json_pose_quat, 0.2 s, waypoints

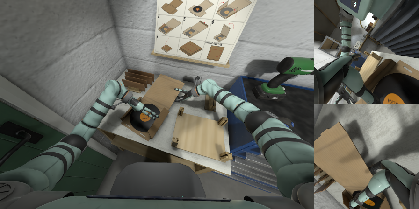R 588 -111 71, 15 99 -5, -1 -5 -100, 81, tips 13 -11 103, 17 81 107, 4 89 106. L 404 72 109, -4 -37 -93, 49 80 -34, 81, tips 13 31 89, 22 -120 82, 4 -125 89. Base. Head 1 49. Camera 111 1 594, 60 1 -80, 2 -100 0
{"right": {"position": [0.588, -0.111, 0.071], "rotation": [0.688, -0.722, 0.056, -0.051], "gripper": 0.081, "thumb": [0.013, -0.011, 0.103], "index": [0.017, 0.081, 0.107], "middle": [0.004, 0.089, 0.106]}, "left": {"position": [0.404, 0.072, 0.109], "rotation": [0.031, 0.251, 0.949, -0.188], "gripper": 0.081, "thumb": [0.013, 0.031, 0.089], "index": [0.022, -0.120, 0.082], "middle": [0.004, -0.125, 0.089]}, "base": [0.000, 0.000, 0.000], "head": [0.018, 0.849]}

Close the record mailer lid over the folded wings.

{"right": {"position": [0.588, -0.110, 0.071], "thumb": [0.013, -0.010, 0.104], "index": [0.017, 0.080, 0.106], "middle": [0.004, 0.090, 0.106]}, "left": {"position": [0.403, 0.072, 0.109], "index": [0.022, -0.120, 0.081], "middle": [0.004, -0.129, 0.086]}}
